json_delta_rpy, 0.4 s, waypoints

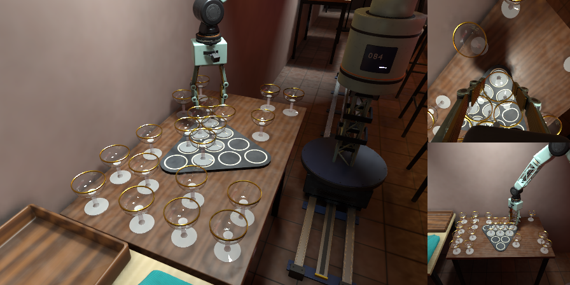R 654 -599 113, 0 0 -100, -57 82 0, 87. Base. Camera 1615 -165 647, -75 -33 -57, -40 92 0

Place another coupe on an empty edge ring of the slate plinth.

{"arm": {"position": {"x": -0.5, "y": -0.1, "z": 2.5}, "grip": 0.60}}
